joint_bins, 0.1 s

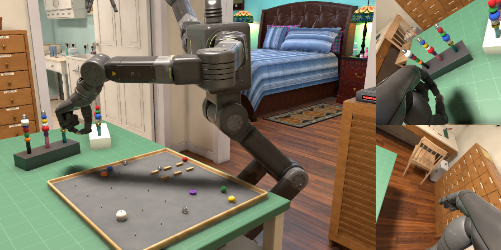R joints 3 129 31 91 120 -77 21, 417 -370 478, 0 0 -100, 100 0 0, 96, tips 15 -12 123, 21 106 124, 4 106 125, -13 107 122, -28 104 102. L joints 85 65 -82 91 98 -54 -21, 535 318 111, 0 1 -100, -74 67 0, 5, tips 18 -33 107, 18 -59 109, 6 -45 62, -10 -42 56, -22 -41 51. Torso joints 258. Base. Camera 479 1350 423, -24 -93 -28, -97 26 -1

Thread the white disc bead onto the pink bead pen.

128 128 128 128 128 128 128 255 128 128 128 128 128 128 128 128 128 128 128 128 128 128 128 132 124 127 137 121 126 144 0 128 128 128 128 128 128 128 128 128 128 128 128 128 128 128 128 128 128 128
